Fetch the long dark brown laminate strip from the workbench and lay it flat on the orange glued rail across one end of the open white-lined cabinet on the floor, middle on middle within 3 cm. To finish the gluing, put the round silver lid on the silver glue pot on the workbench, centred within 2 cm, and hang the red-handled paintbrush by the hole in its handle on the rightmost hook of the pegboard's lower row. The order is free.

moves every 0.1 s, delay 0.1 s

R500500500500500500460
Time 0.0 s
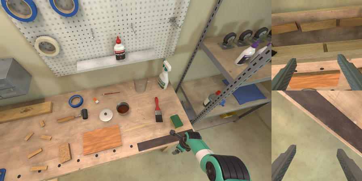C557 R563718283499600502569500573080e562605248 L447716226488588547403500475080e466627149

R497501504502498500460 L505493502504496496500
R493502511505494500460 L513483504511491489500
R489503516507491499468 L517471506518485483500
R487503518509490499500 L517463507521482480500
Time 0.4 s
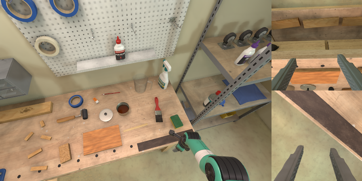C557 R561718286499600506565496576037e560607246 L450712227492584554406511468080e467626145

R486502518509489499500e492517482 L513458508523480479500
R486500517509489499500e493517480 L509454508523479479500
R485499516509489499500 L503452507523478480500
R485497515510489499500 L498450506522477480500
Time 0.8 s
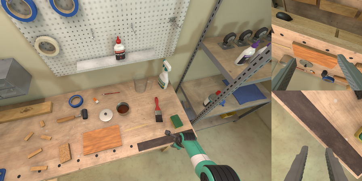C557 R557718291499599515555488583034e558612240 L453698230495570572421542454080e472622136

R484496514510489499500 L492450505522476481500
R484495512510489499500 L487451503521475481500
R484493511510489499500 L481453501520475481500
R484492510509489499500 L477455499520474481500
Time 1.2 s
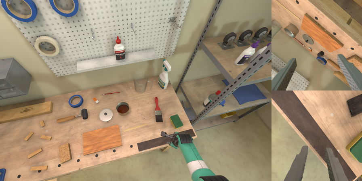C557 R551717295498597526544478587034e556618233 L449682231487553584447567449080e476618129

R483490509509489499500 L473457497519474482500
R483489508509490499500 L470460495519474482500
R483487507510490499500 L468461494519474482500
R483486505510490499500 L467463493520474482500
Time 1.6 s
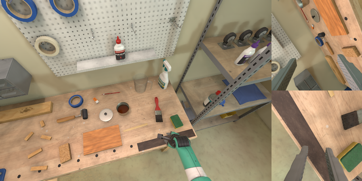C557 R546713298496594535533468589034e554622226 L440669229471539587478586454080e479615126

R483484504510489499500 L466465493520475482500
R483483503510489499500 L465467492521476482500e504496498
R483482502510489499500 L464468492522476482500e506499502
R483481500510490499500 L463471492523476483500e505501504
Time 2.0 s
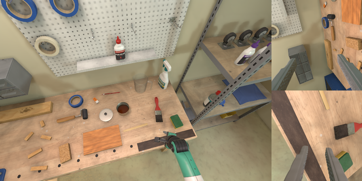C557 R540708299492589544522458588034e554625218 L429657227453528584508596473080e481614125

R483479499510490499500 L462475491523477483500e503503507
R483478498510490499500 L461479490523477483500e501505509
R483476497510490498500 L460485488522476483500
R484475496510490498500 L459491486521475482500
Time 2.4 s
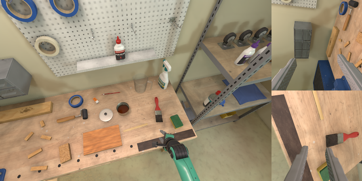C557 R535701299488584553511448585034e554627210 L417650224437517575530595503080e482615127

R484474495510490498500 L459499485520475481500
R485473494509490499500 L460505485520475481500
R485472492509490499500 L461511487519476480500
R485471491510491499500 L462516488518476480500
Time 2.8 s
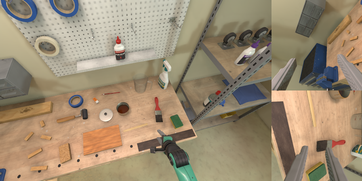C557 R530692297483578560501439579034e555629202 L404650219421517559544583535080e481619133

R486470490510491499500 L465521490518476479500
R487469490510491498500 L467525493517476478500
R487468489510491498500 L470529497517477477500
R488467488510491498500 L473532501517478476500
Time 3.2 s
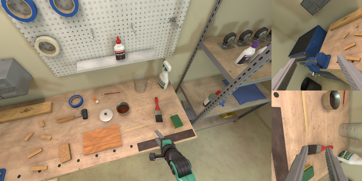C557 R525682293478571566492431572034e557630195 L392658217413527542549561562080e477624142

R488467486510491499500 L477534505517478474500
R489466486510492499500 L480535510516479473500
R489466485510492499500 L484535516516481473500
R490466485510492499500 L487535522515482472500
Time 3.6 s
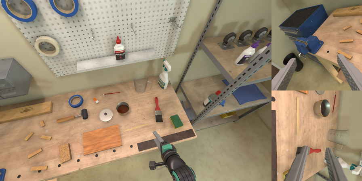C557 R522670289473564572484423562034e560630187 L385669219415545528545533583080e471628153

R492466484509492499500 L491533528515483471500
R492466484509492499500 L494530534515485470500
R494473487507494499500 L498522530512489476500
R496483493 L500513520508494485500
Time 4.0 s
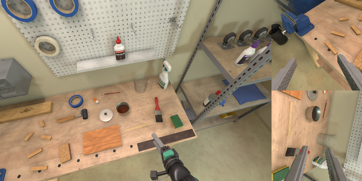C557 R519660283467557575478418553034e563629181 L382679229428566523535505593080e462630166

hold
L501502503501499497500
hold
L500500500
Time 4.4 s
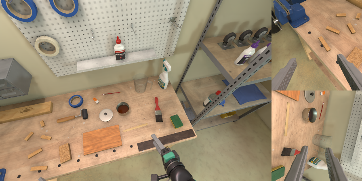C557 R519658283467556576477417551034e563629180 L382681231432569524533500594080e461630169

hold
B500500499
B502499492
B506496480
B510494466
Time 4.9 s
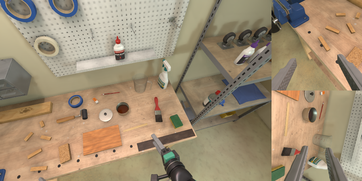C557 R519658283467556576477417551034e563629180 L382681231432570524533500594080e461630170

B513491453
B516489442
B518488434
R500500500 B519487429
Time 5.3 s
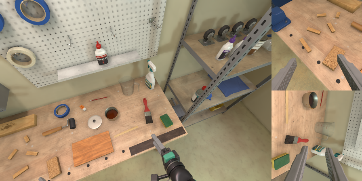C557 R519658283467556576477417551034e564629180 L382681231432570524533500594080e461630171

B520486425
B520486424
B520486426
B519487431
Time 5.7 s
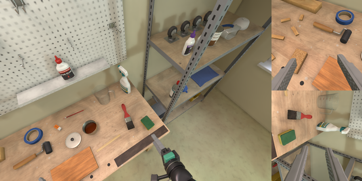C557 R519658283466556576477417551034e564629180 L382681231432570523533500594080e461630171

B517489438
B514491448
B511492459
B508495472
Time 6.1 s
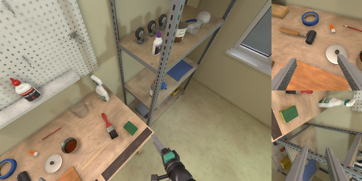C557 R519658283466556576477417551034e564629180 L382681231432570523533500594080e461630170

B504497485
B502500492
B505500487
B510501474
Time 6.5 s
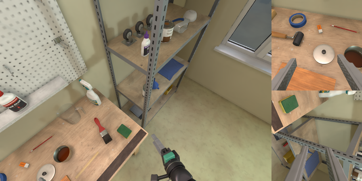C557 R519658283467556576477417551034e563629180 L382681231432570523533500594080e460630169

B515500459
B519500447
B522500437
B525500430
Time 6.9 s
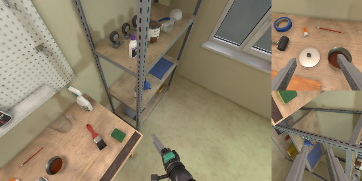C557 R519658283466556576477417551034e563629180 L382681231432570524533500594080e460630171

B526500426
B527499424
B527499425
B525500430
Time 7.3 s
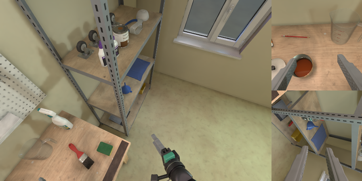C557 R519658283466556576477417551034e563629180 L382681231432570523533500594080e460630172

B522500437
B519500445
B516500455
B511500468
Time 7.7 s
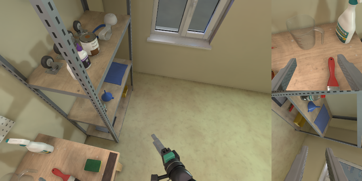C557 R519658283466556576477417551034e563629180 L382681231432570523533500594080e460630170

B506500483
hold
hold
hold
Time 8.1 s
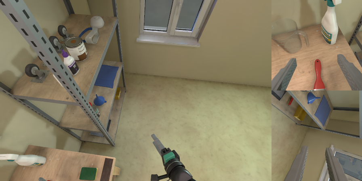C557 R519658283466556576477417551034e563629180 L382681231432570524533500594080e461630169

hold
hold
R500501500 L500501500
R500506500e500506500 L500506500e500506500
R500513500e500513500 L500513500e500513500
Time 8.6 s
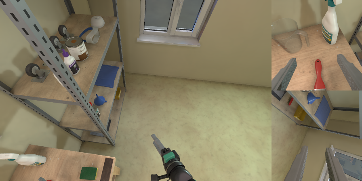C557 R519658283467556576477417551034e563629180 L382681231432570524533500594080e461630169

R500521500e500521500 L500521500e500521500
R500528500e500525500 L500527500e500525500
R500533500e500527499 L500532500e500527501
R500532500e500527499 L500532500e500527501
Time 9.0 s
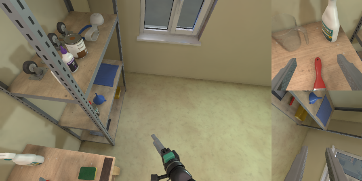C557 R519659283467556576477417551034e563629180 L382682231432570524533500594080e461630169

R500529500e500527500 L500530500e500527500
R500527500e500527500 L500528500e500527500
R500527500e500527500 L500527500e500527500
R500527500e500527500 L500527500e500527500
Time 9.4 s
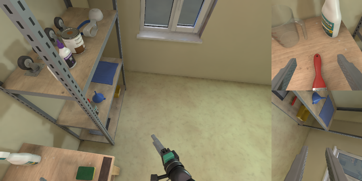C557 R519660283467556576477417551034e563629180 L382683231432570524533500594080e460630169

R500527500e500527500 L500526500e500527500
R500526500e500527500 L500526500e500527500
R500526500e500527500 L500526500e500527500
R500526500e500527500 L500526500e500527500
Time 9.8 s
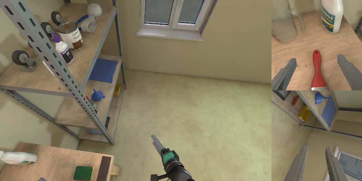C557 R519660283467556576477417551034e563629180 L382682231432570524533500594080e460630169

R500526500e500527500 L500527500e500527500
R500524500e500527500 L500524500e500527500
R500519500e500526500 L500519500e500526499
L500511500
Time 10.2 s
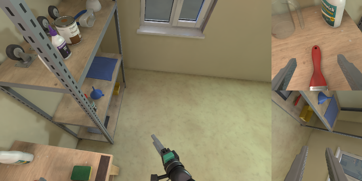C557 R519659283467556576477417551034e563629180 L382682231432570524533500594080e461630169

R500505500
hold
hold
L490513502500500501467
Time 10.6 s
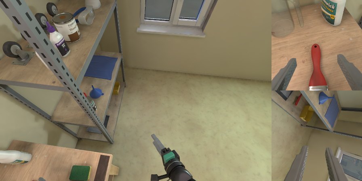C557 R519658283467556576477417551034e563629180 L382681231432570524533500594080e461630169

L481525505500500502500
L474533507501500502500
L473534507501500502500
L476531506
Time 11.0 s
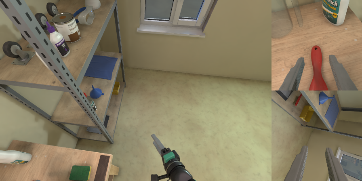C557 R519658283467556576477417551034e563629180 L375690233431568524533500594047e456629174

L479528505501500502500
L484524504
L488521503
L491518503500501500500
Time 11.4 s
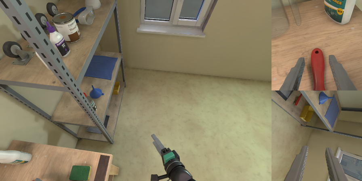C557 R519658283467556576477417551034e563629180 L369698234429567524533500594047e450628180

L493515503
L495510502
hold
L499502501
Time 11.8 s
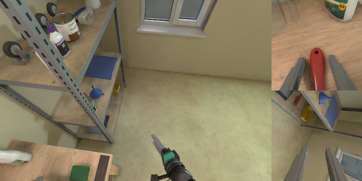C557 R519658283467556576477417551034e563629180 L367702235430567525534500594047e446626184

hold
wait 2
L500500500500500500460
L500500500500500500460
L500500500500500500460
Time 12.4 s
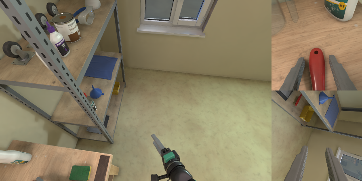C557 R519658283467556576477417551034e563629180 L367702235430567525534500594046e446626184

L500500500500500500460
L500500500500500500469
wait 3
L500491499500500500509
L501481499
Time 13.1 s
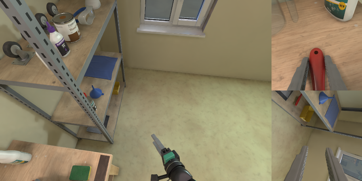C557 R519658283467556576477417551034e563629180 L367702235430567525534500594030e446626183

L502473498
L504470498
L506469498500500500509
L508469498
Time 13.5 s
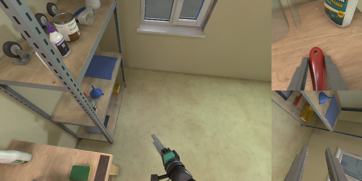C557 R519658283467556576477417551034e563629180 L368694235430567525534500594031e451628179

L509469498
L510470497
L511471496
L512473496
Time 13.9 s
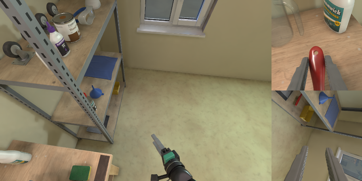C557 R519658283467556576477417551034e563629180 L371683234430567525534500594031e455629174

L509480497
hold
hold
hold
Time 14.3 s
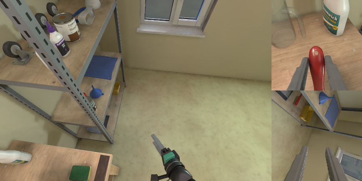C557 R519658283467556576477417551034e563629180 L374677233430567525534500594031e457629172

hold
L500500500500500500490
L501497500
L505483499501500501500
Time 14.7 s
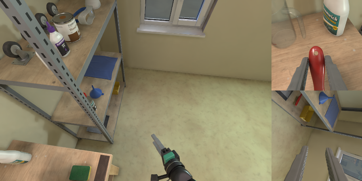C557 R519658283467556576477417551034e563629180 L374677233430567525534500594031e457629172

L509466499502500502500
L509450501504500505500
L504441504506500507500
L499435507508500510500
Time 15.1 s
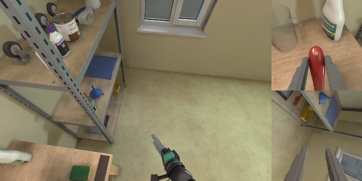C557 R519658283467556576477417551034e563629180 L376664233427563527534498594030e460630170

L495432508509499512500
L494429508510499513500
L495428506511498513500
L496427503512498514500
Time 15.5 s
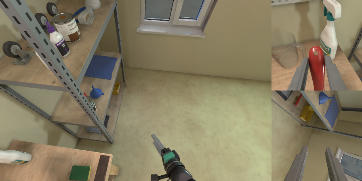C557 R519658283467556576477417551034e563629180 L375641236419549533533493594030e460630170

L499427501512497513500
L501427498512497513500
L502428496512496513500
L501431496511495512500
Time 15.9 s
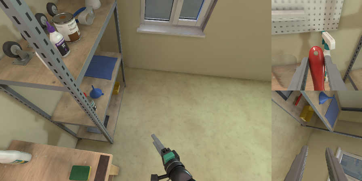C557 R519658283467556576477417551034e563629180 L375617235412533535532485594030e458630172

L500437499509493511500
L496450506505492508500
L493465515501491505500
L490482525495490501500
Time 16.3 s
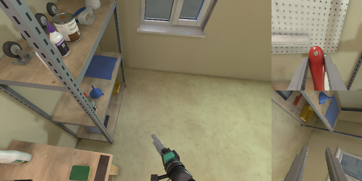C557 R519658283467556576477417551034e563629180 L374599236407521530526481595030e454628181

L488493532491490498500
L486497534489491498500
L484493531489493500500
L481483524491496503500
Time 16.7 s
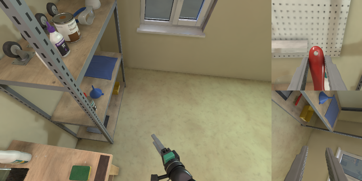C557 R519658283467556576477417551034e563629180 L370597247405524517515492598030e448623197

L478472518493497505500
L474461511497499508500
L473454507499500510500
L472450505500500512500
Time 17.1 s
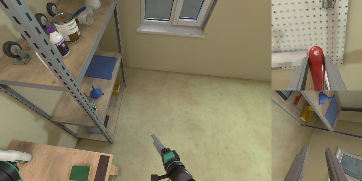C557 R519658283467556576477417551034e563629180 L362586252403518513513498599030e443617205

L474450504500500512500
L481463503500500509500
hold
hold
